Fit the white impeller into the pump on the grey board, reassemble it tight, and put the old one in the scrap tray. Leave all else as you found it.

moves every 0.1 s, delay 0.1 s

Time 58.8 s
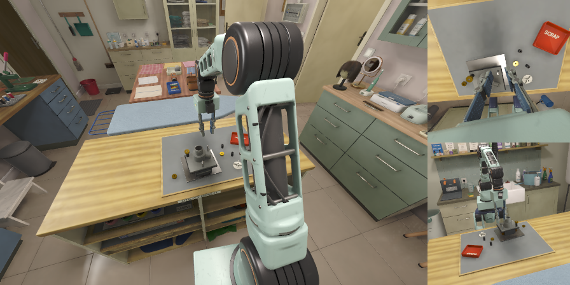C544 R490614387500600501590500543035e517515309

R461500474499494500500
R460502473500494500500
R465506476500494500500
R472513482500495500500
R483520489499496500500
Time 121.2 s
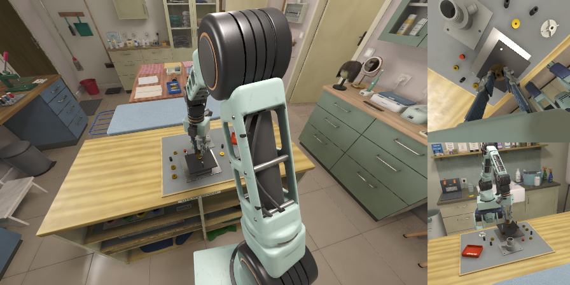C544 R485630371500600500593500464026e511512302

R501495500501449500500
R501495500500446501500
R500497500500445500500
R500497500500446500500
R500496500500446500500
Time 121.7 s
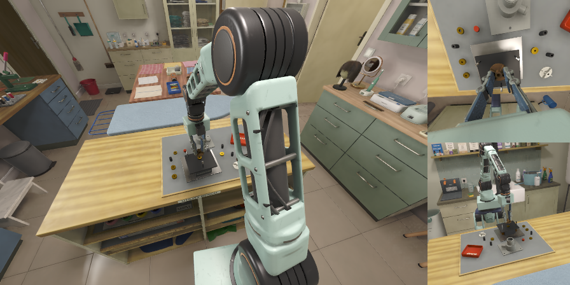C544 R485628371500600500578500563026e516512304

R500496499500450500500
R500499499500468500500
R500501499500489500500
hold
R500500500
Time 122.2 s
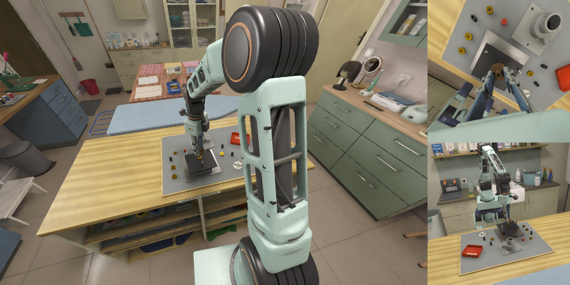C544 R485627371500600500540500592026e519512304

R500499500
R501496501
R504492503
R513491510500502500500
R523492519500504500500
R533495527500505500500
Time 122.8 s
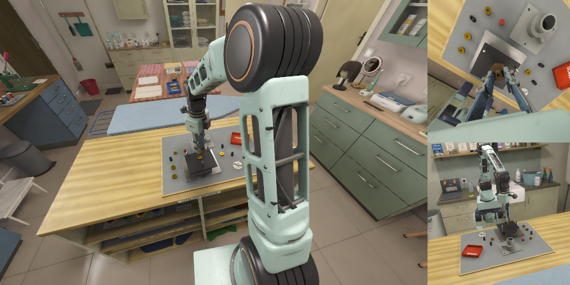C544 R487624374500600500541500591026e520512304

R539497533500505500500
R541499535500506500500
R542500536501506500500
R542500535501506500500
R543500536501506500500
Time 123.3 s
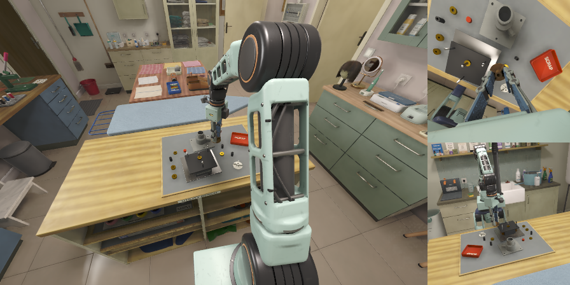C544 R508623391500600499550501587026e526517313

R543501536500506500500
R543503535500506499500
R542510534501506499500
R540517533501506500500
R532527528501506500500
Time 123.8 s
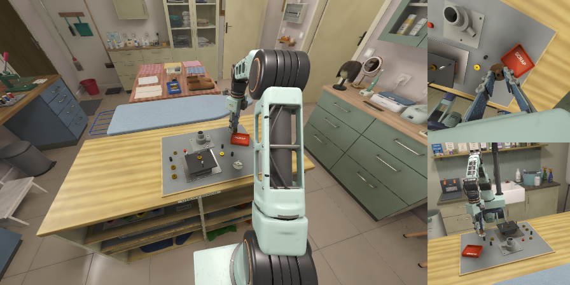C544 R531625410500600499560501580026e534528327

R525535521501505499500
R515535513501504499500
R508531506501504500500
R502522503
R500513500501501500500
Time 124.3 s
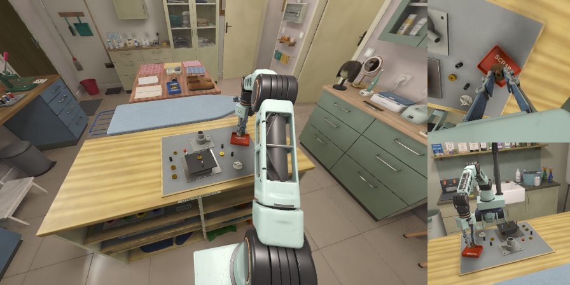C544 R543642420500600499567501574026e538543338

R499505500500501500500
hold
hold
hold
R500504500
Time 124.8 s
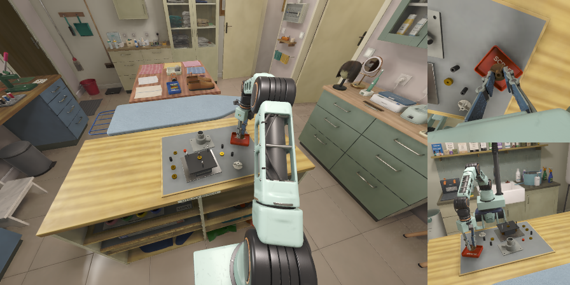C544 R543645420500600500568500573026e538544339

R500509500
R501514500
R500515500
R500512499
R500508500
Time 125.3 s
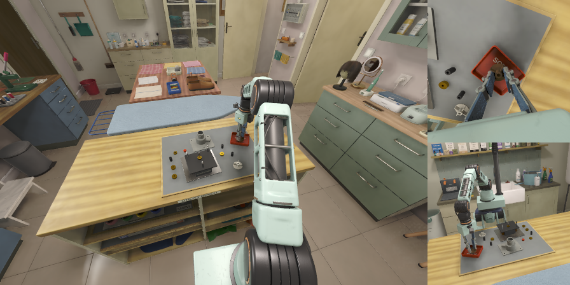C544 R543650420500600500568501574026e539546340

R500505500
R500503500
R500502500
R500502500500500500500
hold
hold
R500500500
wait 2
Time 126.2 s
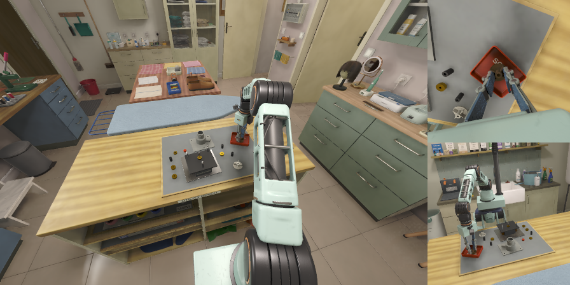C544 R543652420500600500568500574026e538547340

hold
R500500500500500500514
hold
hold
hold
hold
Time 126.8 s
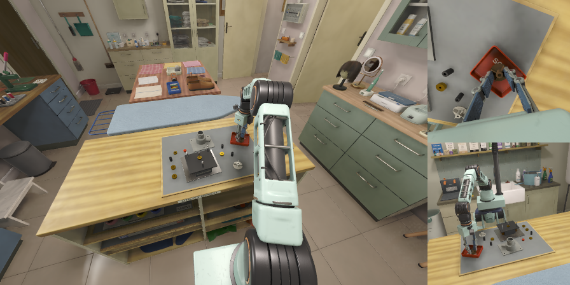C544 R543652420500600500568500574040e538547340

hold
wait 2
R500496500
R500491499
R500484499
R499481496500501500500
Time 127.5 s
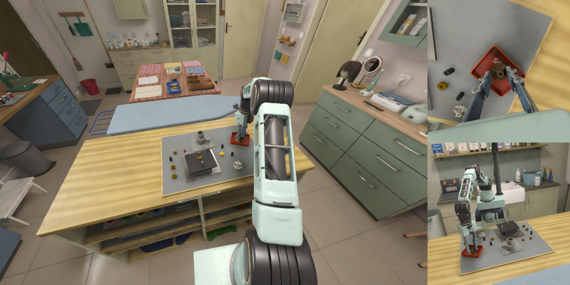C544 R543649420500600500568500574040e538545339

R497483485500503500500
R495488472500505500500
R493492460500507500500
R491495452499508500500
R491497448499509500500
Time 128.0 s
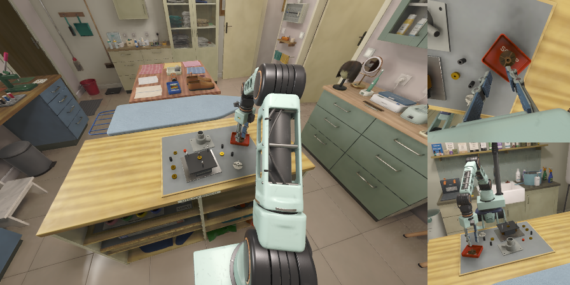C544 R541643409500600501573500568040e537533330

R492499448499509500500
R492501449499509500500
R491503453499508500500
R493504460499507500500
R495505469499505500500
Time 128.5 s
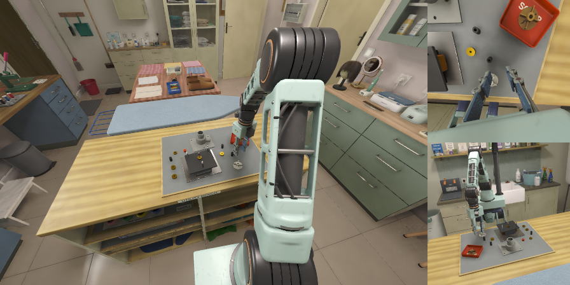C544 R536642382500600501583499556040e534517313

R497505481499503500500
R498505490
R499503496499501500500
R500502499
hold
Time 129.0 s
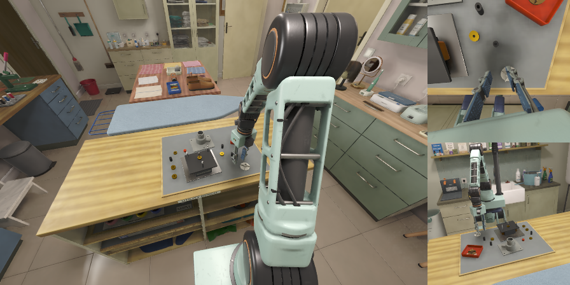C544 R535645372500600501586500551040e532513309

hold
R503496499
R509492498500499500500
R521492496500498500500
R531495494500497500500
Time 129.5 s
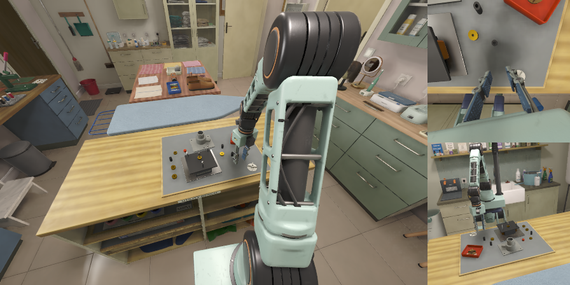C544 R538643371500600500586500552040e534512307

R534500493500497500500
R529504494
R519507496500499500500
R510507498500499500500
R503505499
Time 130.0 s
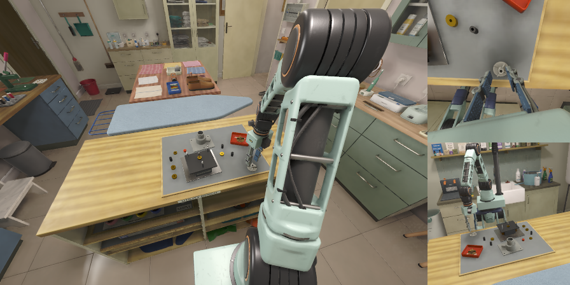C544 R551644368500600500584500555040e539513307

hold
R500500500
hold
hold
R501504500
R502508499500501500500
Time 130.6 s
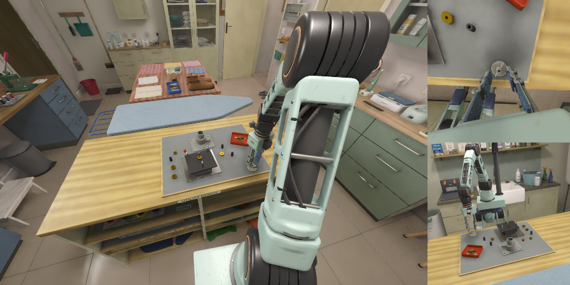C544 R552645368500600500584500555040e540513307

R501513499
R500516500
R500514500
R500510500
hold
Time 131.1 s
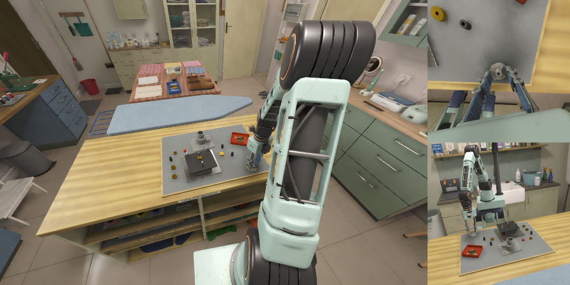C544 R553652368500600500584500554040e541516312

hold
R500500500500500500480
hold
hold
hold
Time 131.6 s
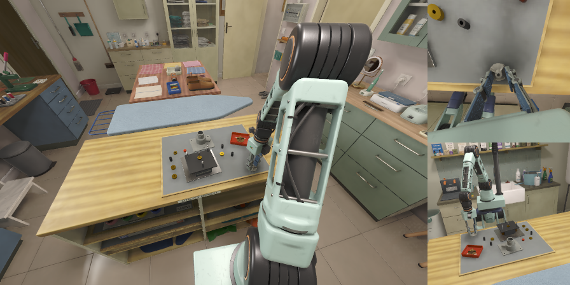C544 R553653368500600500584500554027e541516312

hold
hold
R500500500500500500491
hold
hold
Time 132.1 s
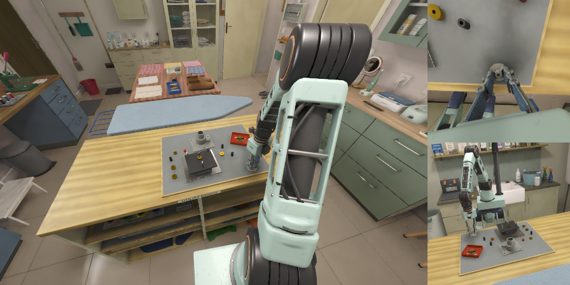C544 R553653368500600500584500554026e541516312

hold
hold
R500495500
R500489500
R500481499
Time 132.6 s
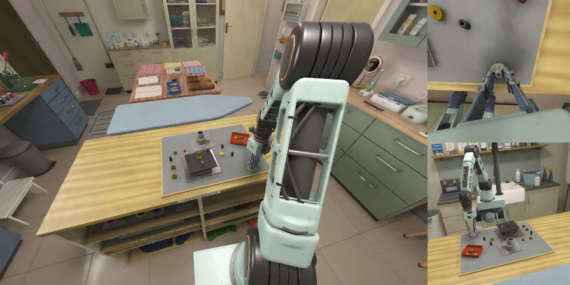C544 R553650368500600500584500554026e541515310

R499474500
R496465500
R491460501
R480460501499501500500
R469463502
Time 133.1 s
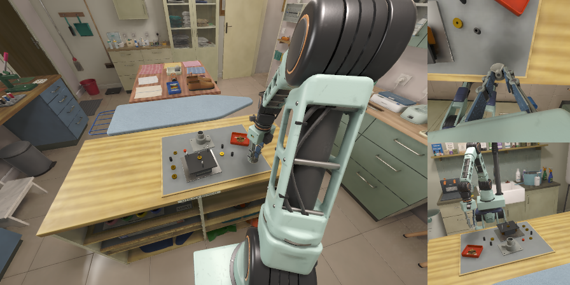C544 R550634368500600500584500554026e538510302

R459472502
R454482503500501500500
R454492503
R455496503
R455499502
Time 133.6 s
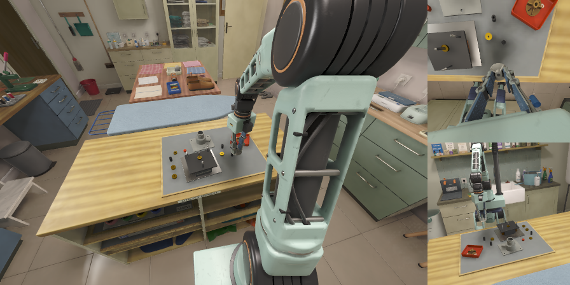C544 R527623369501600500585499553026e531506295

R451500503
R450501503500501500500
R449500503
R451501502500501501500
R456502502
